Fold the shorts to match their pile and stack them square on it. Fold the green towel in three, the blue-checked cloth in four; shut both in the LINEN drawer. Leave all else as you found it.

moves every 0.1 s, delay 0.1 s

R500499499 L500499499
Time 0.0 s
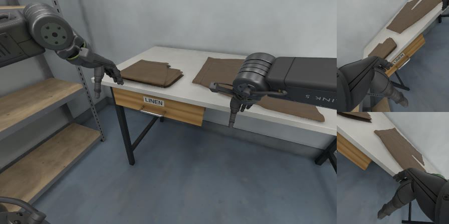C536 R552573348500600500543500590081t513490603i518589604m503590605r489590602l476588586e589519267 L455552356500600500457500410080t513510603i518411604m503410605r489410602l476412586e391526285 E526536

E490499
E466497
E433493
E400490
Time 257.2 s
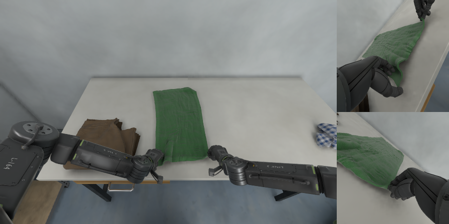C548 R549667330488598516493483598000t519545601i518553608m504533599r489538602l477540592e612585273 L488668323502600505462505408042t513488605i517433605m503434606r489432602l477431592e415582297 E500549

hold
L499503499
L499506499
hold
L500503499
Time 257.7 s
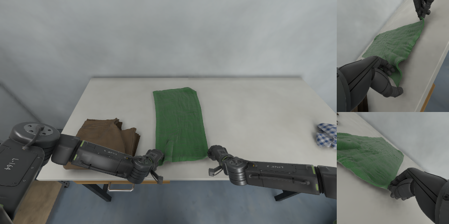C548 R549667330488598516493483598000t519545601i518553608m504533599r489538602l477540592e612585273 L488669323502600505462505408042t513488605i517433605m503434606r489432602l477431592e415583297 E500549

hold
Li501501500
hold
Lt500497500i500503500m500502500r500503500l500502500
Lt500493500r500507500l500507500
L500500500t501484497i500508499m500505499
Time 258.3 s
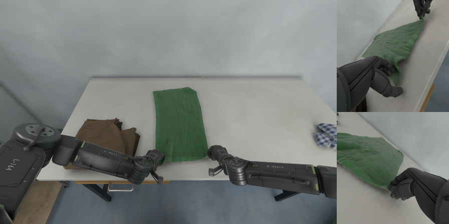C548 R549667330488598516493483598000t519545601i518553608m504533599r489538602l477540592e612585274 L488670323502600505462505408042t513488605i518433605m503434605r489433602l477431592e416584297 E500549

L500500501t502472492i500515497m500509498r500505500l500505500
L500500502t504466486i500520495m500512497r500505500l500504500
L500500502t503476490i499516496m500511498r500506500l500506500
Lt501492497i499509498r500507500l500507500
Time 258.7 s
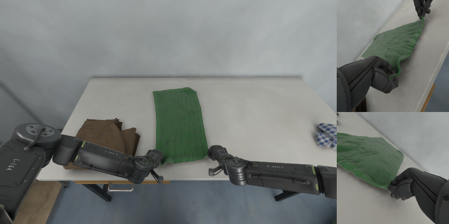C548 R549667330488598516493483598000t519545601i518553608m504533599r489538602l477540592e612585273 L488670323502600505462505408011t514467600i518445604m503441604r489440602l477438592e416584297 E500549

L501499501t500498500i499507499m500504500r500506500l500506500
L501499501t500500501i500506499r500505500l500505500
L501500502t500503502i500505499m500503500r500504500l501504500
L500500502t500501502
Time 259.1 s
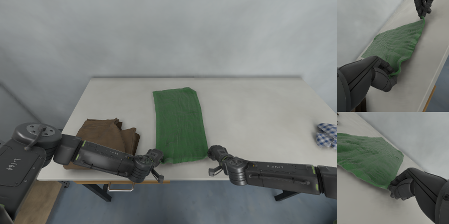C548 R549667330488598516493483598000t519545601i518553608m504533599r489538602l477540592e612585273 L488670324502600505462505408001t514461599i517448604m503447604r489448602l476446592e416584297 E500549

L500500502t500496499i500507498m500504499r500502500l500502500
Lt501491496i500508497m501504499r500502500l500502500
L501500501t502483491i500513495m501506498r500502500l500502500
L501500501t503479488i500515494m501507498
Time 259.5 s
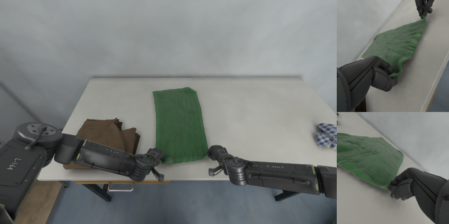C548 R549667330488598516493483598000t519545601i518553608m504533599r489538602l477540592e612585273 L488670325502600505462505408000t514463601i517450604m503450603r489451602l477450592e417584297 E500549

L501500502t504474484i499518492m500508497
Lt504474483i498519492m500508497r500501500l500501500
L500500502t504474483i497519492m500509497r500502500l500502500
L500500501t503474482m500509496r500503500l500503500
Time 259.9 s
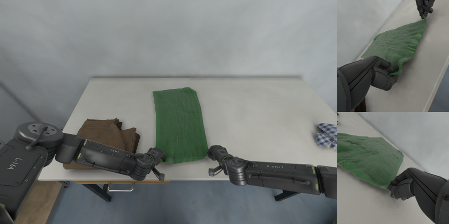C548 R549667330488598516493483598000t519545601i518553608m504533599r489538602l477540592e612585273 L489670326502600505462505408000t515460600i521452604m504453603r489453602l477451592e417584298 E500549

L500500501t504473481i498521490m500509496r500503500
Ll500502500
Li501522490m501509496
hold
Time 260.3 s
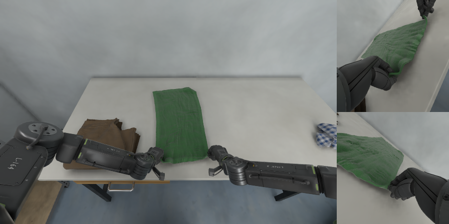C548 R549667330488598516493483598000t519545601i518553608m504533599r489538602l477540592e612585274 L489670326502600505462505408000t512460600i516451604m503454604r489456602l477454592e417583298 E500549

Lt506472481r500501500l500501500
Lm501509496
Li499522489
Lm501510495r500501500l500501500e502497503
R499499499 L498497499500499500500t505471480i499523489
R499498499 L496494499500497500500
R499496499 L493490499500495500500r500501500l500501500
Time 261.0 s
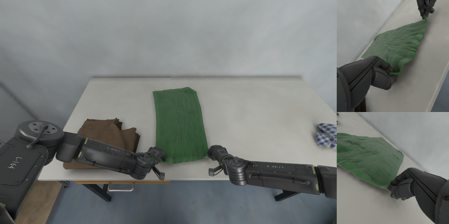C548 R549667330488598516493483598000t519545601i518553608m504533599r489538602l477540592e612584273 L489669326502600505462506408000t513460601i518451605m502456604r489458602l477456592e418583298 E500549

R500494499 L490487499500494500500i499524488
R500492499499500500500 L488485500500493500500m503510495
R499491500497500500500 L488486500500494500500
R499490501496500499500e501489508 L488488499500495500500t505471479
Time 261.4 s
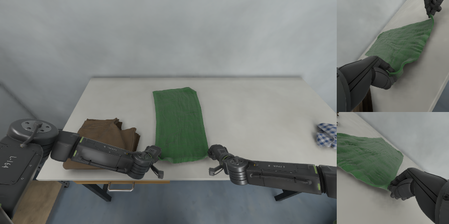C548 R549665330488598516493483598000t519545601i518553608m504533599r489538602l477540592e612584273 L486666326502600505468505405000t513459601i517451605m503456604r489459602l477457592e415581298 E500549

R500490501495499499500 L489490499500496500500
R500491501 L491492498500497500500
R500493501497500500500 L492494499500497500500
hold
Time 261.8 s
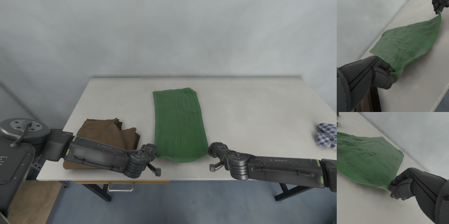C548 R549662331489599511492488599000t519545601i518553608m504533599r489538602l477540592e613580275 L482662326502600505474505404000t514459601i518452605m506456604r489459602l477457592e411579297 E500549

hold
R500499499 L499499499
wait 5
L499500498
hold
hold
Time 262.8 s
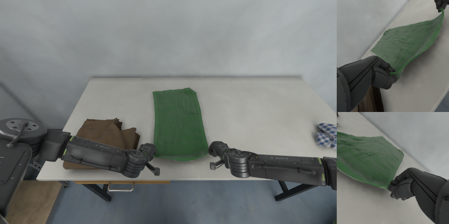C548 R549661331489599510492489599000t519545601i518553608m504533599r489538602l477540592e613579276 L481661326502600505475505403000t514459601i518452605m506456604r489459602l477457592e410578296 E500549

L499499499
hold
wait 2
R499494501499499499500 L500494500500499500500
R499487504498498498500 L500488501499497501500
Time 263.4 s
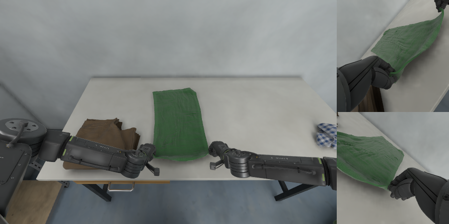C548 R549661331489599510492489599000t519545601i518553608m504533599r489538602l477540592e613579276 L481661326502600505475505403000t514459601i518452605m506456604r489459602l477457592e410578296 E500549

R499479509496497497500 L499480504497494501500e502486507
R499474512495497497500 L499476507496492501500e503482509
R499473516494497497500 L500474511495491501500
R499474519494498497500 L501476513494492501500
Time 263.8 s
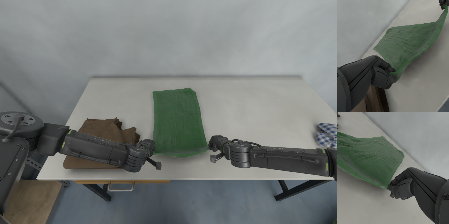C548 R549655334491599506489493599000t519545601i518553608m504533599r489538602l477540592e614575278 L481656327501600502481502402000t514459601i518452605m506456604r489459602l477457592e410574298 E500549

R499478520494499498500 L501481514494493501500
R500482520495500498500 L501485515495495501500
R501487517496500499500 L501489513497496501500
R500490513 L501492511498497500500
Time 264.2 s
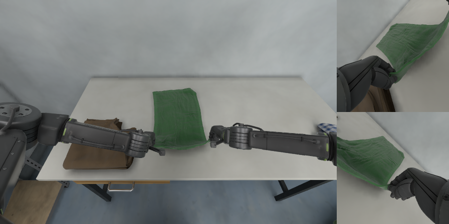C548 R549647341494600498487502599000t519545601i518553608m504533599r489538602l477540592e612569282 L481648333499600495490495401000t514459601i518452605m506456604r489459602l477457592e411569300 E500549

R500494507499500499500
hold
hold
hold
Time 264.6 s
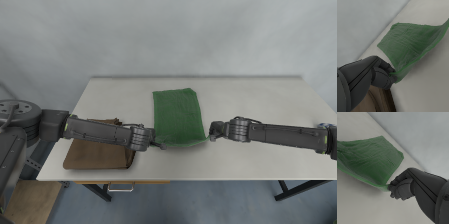C548 R549645344495600496487503599000t519545601i518553608m504533599r489538602l477540592e611567284 L481647335500600493492493401000t514459601i518452605m506456604r489459602l477457592e412568301 E500549

B502500500
B510500500
B520500500
B531500500
B539500500
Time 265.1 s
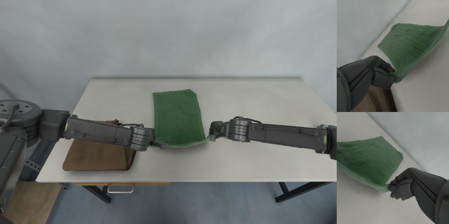C548 R549645345495600497487503599000t519545601i518553608m504533599r489538602l477540592e611567287 L481646336500600494492494401000t514459601i518452605m506456604r489459602l477457592e412568303 E500549

B546500500
B549500500
B551500500
B550500500
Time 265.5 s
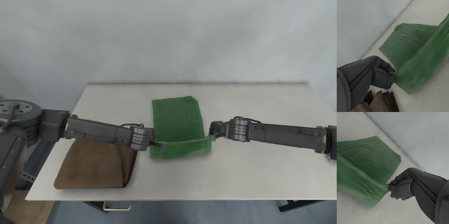C548 R549645344495600496487503599000t519545601i518553608m504533599r489538602l477540592e611567285 L481647335500600493492493401000t514459601i518452605m506456604r489459602l477457592e412568301 E500549

B547500500
B542500500
B534500500
L500498498500500500500 B525500500
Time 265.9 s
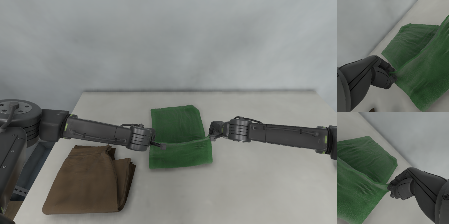C548 R549645343495600496487503599000t519545601i518553608m504533599r489538602l477540592e611567284 L481647334500600493492493401000t514459601i518452605m506456604r489459602l477457592e412568300 E500549

L500498497 B515500500
hold
hold
hold
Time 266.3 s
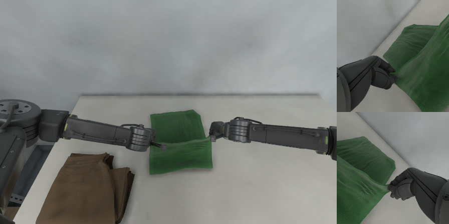C549 R549645343495600496487503599000t519545601i518553608m504533599r489538602l477540592e612567283 L481647334500600493492493401000t514459601i518452605m506456604r489459602l477457592e412568300 E500549

hold
hold
hold
hold
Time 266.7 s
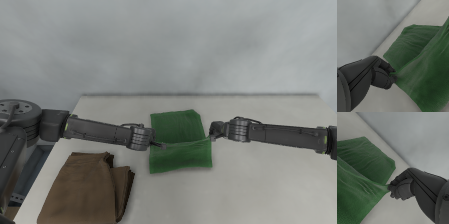C548 R549645344495600496487503599000t519545601i518553608m504533599r489538602l477540592e611567285 L481647335500600493492493401000t514459601i518452605m506456604r489459602l477457592e412568302 E500549

hold
hold
hold
hold
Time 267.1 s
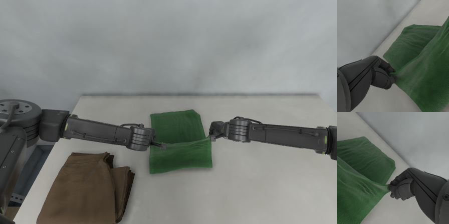C548 R549645344495600496487503599000t519545601i518553608m504533599r489538602l477540592e611567285 L481647335500600493492493401000t514459601i518452605m506456604r489459602l477457592e412568301 E500549

R499502504498499499500 L500502503498500500500
R499505508496499499500 L500505506496499500500
R498509515493498499500 L500509511493498500500
R497513519491498498500 L500512514491498501500
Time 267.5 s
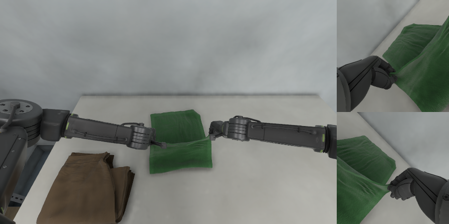C548 R549646345496600495487504599000t519545601i518553608m504533599r489538602l477540592e610567286 L482647336500600492492492401000t514459601i518452605m506456604r489459602l477457592e413568302 E500549

R497515520490498498500 L500515515490498501500
R497517518490497497500 L500516515490498501500
R497518516492498497500 L500517513492498501500
R497519514494499498500 L500518511494499500500
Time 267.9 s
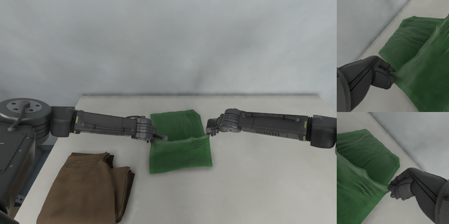C548 R548652351499598482484517597000t519545601i518552608m504533599r489538602l477540592e603567293 L482653341499598479495479402000t514459601i518452605m506455605r489459602l477457592e418569303 E500549

R497521512496500498500 L500519509496500500500
R498521510497500497500 L499521508496500500500e514509502
R498521508497500497500 L499519506497500500500
R498519506 L499517505497500500500
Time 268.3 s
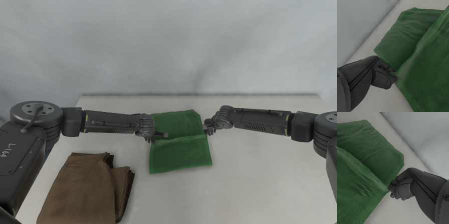C548 R548659356502597476484524596000t519545601i518552608m504532599r489538602l477540592e596571298 L482660344499596473495473404000t514459601i518452605m506455605r489459602l477457592e422572304 E500549

R499515504498500499500 L499514503
R499511501499500499500e488505506 L499511502
R499506500
L500502499500500500500
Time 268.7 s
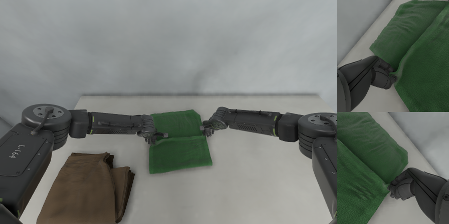C548 R547665358504596473484527595000t519545601i518552608m504532599r489538602l477540592e591574299 L481665346499595470495470405000t514459601i518452605m506455605r489459602l477457592e425575304 E500549

hold
hold
Rt500528478i498470486 Lt504472480i498523489
Rt498520487i498473489m500503502r500502500l500502500 Lt503479487i498519492m498508496r500499500l500499500
R500498499t495502498i499485494m500509504r500506500l500503499 Lt500495498i499509497m498503498r500496500l500496500
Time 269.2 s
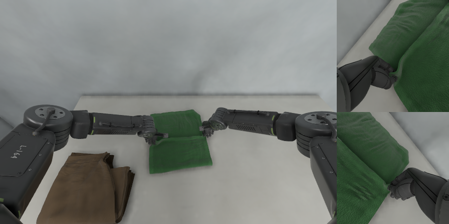C548 R547666358504596473485527595000t519545601i518552608m504532599r489538602l477540592e590574300 L481666346499595470495470405000t514459601i518452605m506455605r489459602l477457592e426575304 E500549

Rt494488503i500494497m499512505r500507500l499508500 Lt498507503i498502499m498498500r500494500l500496500
Rt493486503m499511504r500507500l500507500 Lt497509503i498502499m499498500l500495500
Rt492485504 Lt498510503i499503499m499498500
Rt495488502i500497498m500507502r500505500l500504500 Lt498510502i499501499m500496500r500496500l500496500
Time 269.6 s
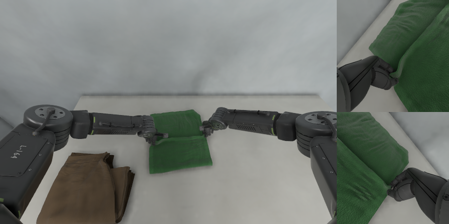C548 R547666358504596473485527595000t514534604i518549606m503544604r489546602l477548592e590574300 L481666346499595470495470405001t513466604i518451605m503453605r489453602l477452592e426575304 E500549

Rt499494501i500500499m500505501l500504500 Lt499507501m500497500r500497500
R500498499t501499500i500503501r500504500l500504500 L499498499t500503500i500497500m500497500r500497500l500497500
R500498500t502500500i500505501m500503500r500504500l500504500 Lt501501500i501496501m500497501r500497500l500496500
R499498501 L500498500i501496501m500497501r500497500
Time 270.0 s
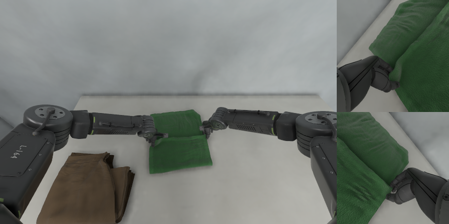C548 R547666358504596473485527595010t511526605i517548605m503550606r489550602l477552592e590574300 L481666346499595470495470405010t512474605i517451605m503450605r489450602l477449592e426575304 E500549

R499498502t501497500i500505500m500504500r500504500l500504500 Lt501503500i500495500m500496500r500496500l500496500
R500499502t500499500i500502500m500501500r500501500l500501500 L500499501t500501500i500498500m500499500r500498500l500498500
R501499504503500500500t500496500i500505500m500504500r500504500l500504500 L499499503503500500500t500504500i500496500m500496500r500496500l500496500
R501499506505501500500t500499500i500502500m500502500r500501500l500501500 L499499507507500500500t500502500i500498500m500498500r500498500l500498500
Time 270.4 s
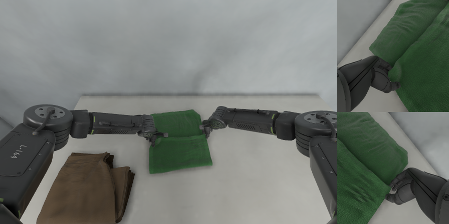C548 R547665359504596473485527595016t513525605i518553605m503553605r489554602l477556592e589574300 L481665347499595470495470405016t513475605i518446605m503446606r489446602l477444592e426575304 E500549

R503499511508502501500t500495500i500505500m500505500r500505500l500505500 L498499515511500499500t500505500i500495500m500495500r500495500l500495500
R504499516510503501500t500498500i500501500m500501500r500501500l500501500 L497499522513500499500t500501500i500499500m500499500r500499500l500499500
R503497517511504501500t500494500i500505500m500505500r500505500l500506500 L496498524513500499500t500505500i500495500m500495500r500495500l500495499
R501495516511505501500t500499500i500501500m500501500r500501500l500501500 L496495521511500499500t500502500i500499500m500499500r500499500l500499499
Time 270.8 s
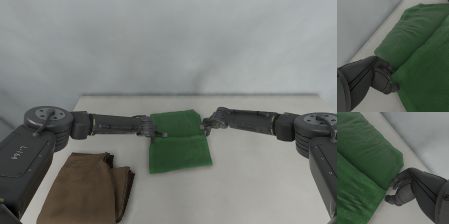C548 R548665364502598482487518598023t512521605i518557605m503557605r489558602l477559592e590575300 L481665353499598482495482402024t513479605i518442605m503442606r489442602l476440592e425576304 E500549

R499489513510505501500t500495500i500505500m500506500r500506500l500506500 L496489518510500499500t500506500i500495500m500495500r500495500l500495500e500495502
R497482512509506501500t500499500i500501500m500501500r500501500l500501500 L497483515509499500500t500501500i500499500m500499500r500499500l500499500e498492502
R494478510508505500500t500495500i500505500m500505500r500505500l500505500 L498479512508500500500t500505500i500495500m500495500r500495500l500495500e496491502
R493477507507505500500t500499500i500501500m500501500r500501500l500501500 L498478509507500500500t500501500i500499500m500499500r500499500l500499500e494492501
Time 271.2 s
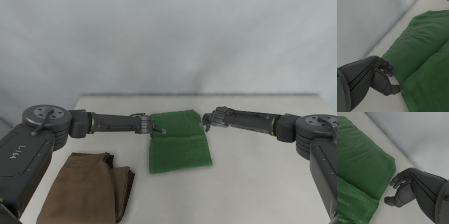C548 R548662369501600492492508599031t512518605i518561605m503562606r489562602l476564592e590576299 L480662359500600492495492400032t512483605i518439605m503438606r489438602l476436592e425575304 E500549

R494480505505504500500t500496500i500504500m500504500r500504500l500504500 L497481506505500499500t500504500i500496500m500496500r500496500l500496500e494492501
R496484503504503500500 L498484504504500499500i500498500
R497490501 L499491501
L500495500501500500500
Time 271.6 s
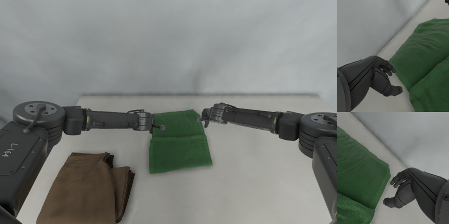C548 R546655372500600500497500600039t512514605i518565605m503565606r489566602l476568592e591574299 L479655363500600500495500400039t512486605i518435605m503434606r489434602l476432592e423572304 E500549

hold
hold
hold
B503500500
B512500500
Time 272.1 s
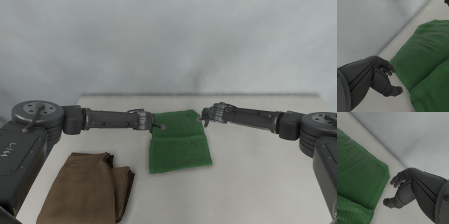C548 R546654372500600500498500600040t512514605i518566605m503566606r489566602l476568592e591574299 L479655363500600500495500400040t512487605i518435605m503434606r489434602l476432592e422572304 E500549

B525500500
B535500500
B539500500
B538500500
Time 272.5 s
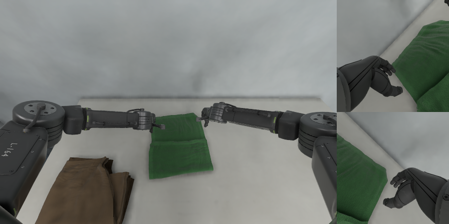C548 R546654373500600501498499600040t512514605i518566605m503566606r489566602l476568592e591574302 L479654364500600500495500400040t512487605i518435605m503434606r489434602l476432592e423572306 E500549

B532500500
L499496494 B520500500
hold
hold
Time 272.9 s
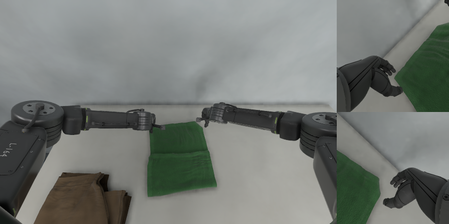C549 R546655371500600500498500600040t512514605i518566605m503566606r489566602l476568592e592573297 L479655361500600500495500400040t512487605i518435605m503434606r489434602l476432592e422571302 E500549

hold
hold
hold
hold
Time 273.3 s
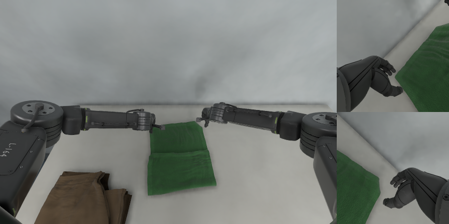C548 R546653372500600501498499600040t512514605i518566605m503566606r489566602l476568592e592574300 L479654363500600500495500400040t512487605i518435605m503434606r489434602l476432592e422572305 E500549

hold
hold
hold
R500502499e497504501 L500502499e502504500
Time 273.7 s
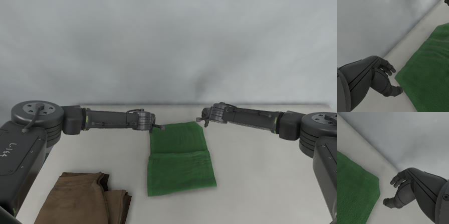C548 R546654372500600500498500600040t512514605i518566605m503566606r489566602l476568592e592573299 L479655363500600500495500400040t512487605i518435605m503434606r489434602l476432592e422572304 E500549

R500509500e497510501 L500509500e502510500
R499515499e498515501 L500515500e502515501
R499515499e499516501 L499515499e501516501
hold
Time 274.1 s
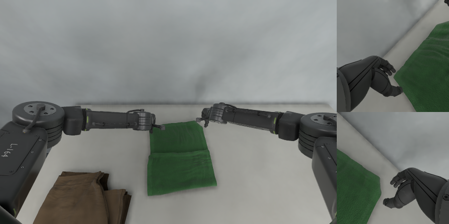C548 R546655372500600500498500600040t512514605i518566605m503566606r489566602l476568592e591574299 L479655363500600500495500400040t512487605i518435605m503434606r489434602l476432592e422572304 E500549

hold
R500499498
hold
L500500499
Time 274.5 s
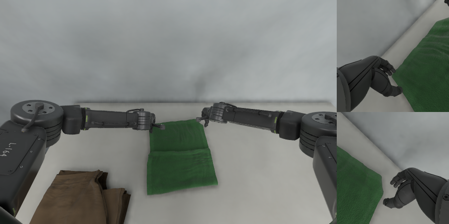C548 R546654372500600500498500600040t512514605i518566605m503566606r489566602l476568592e591573299 L479654363500600500495500400040t512487605i518435605m503434606r489434602l476432592e422571304 E500549

hold
R499499500 Lm500501500r500501500l501500500
R496499503500501500500 L500500504500499500500
R492500507500503500500 L499501509500497500500t500499500i500501500l500501500
R487503511500505500500 L499504515499495500500
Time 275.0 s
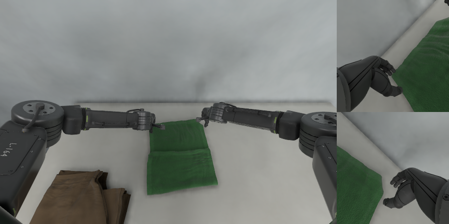C548 R545654373500600500498500600040t512514605i518566605m503566606r489566602l476568592e591574300 L479655363500600500496500400040t512487605i518435605m503435606r489434602l477432592e422572304 E500549

R485506514500506500500 L499507518499494500500m500501500r500501500l500502500
R486509514500506500500 L499510518499494500500t500499500i500501500
R488512512500506500500 L500511515499494500500r500501500
R491513509 L501512510
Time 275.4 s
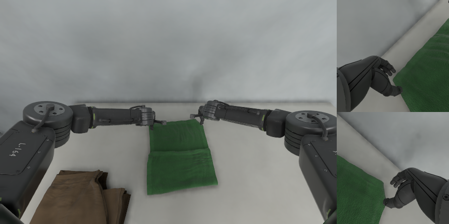C548 R541656377500600500504500600040t512514605i518566605m503566606r489566602l476568592e584576302 L478657369500600499502499400038t512486605i518436605m503435606r489435602l477434592e427574305 E500549

R494513505 L500512506
R497513502 L500512502501499500500
R498511501 L499509501
L500505499
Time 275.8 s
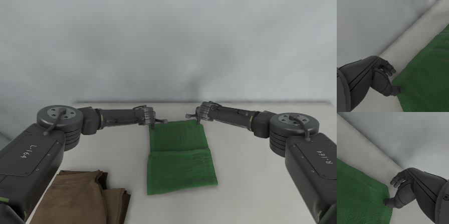C548 R538661380500600500508500600040t512514605i518566605m503566606r489566602l476568592e577580304 L478661372500600498506498400037t512486605i518436605m503436606r489436602l477434592e432577305 E500549

L500502499
hold
hold
R501503498 L500503499
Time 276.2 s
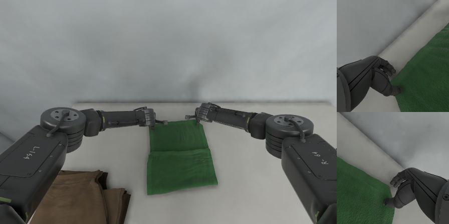C548 R538663380500600500508500600040t512514605i518566605m503566606r489566602l476568592e576581303 L479663373500600498506498400037t512486605i518436605m503436606r489436602l477434592e433578305 E500549

R500506499 L500506499
R500506499
L499503499
Rt501500499 L499502498t501499500
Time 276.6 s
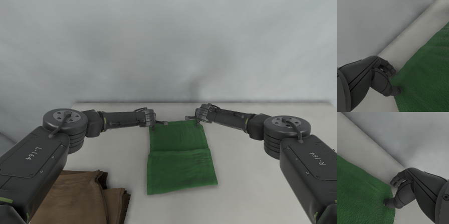C548 R538664381500600500508500600040t512513605i518566605m503566606r489566602l476568592e575582304 L479664373500600498506498400037t512486605i518436605m503436606r489436602l477434592e434579305 E500549

hold
hold
R499501498t501502500i500498500m500498500r500498500l501498500 Lt500497500i500502500m500503500r500502500l500502500
R499501497t501507500i500496500m500497499r500494500l501494500 L500502498t500493499i500504499m500503499r500506500l500506500
Rt501502501i500498500m500497500r500498500l500499500 L500502497t500497500i500502500r500502500l500502500
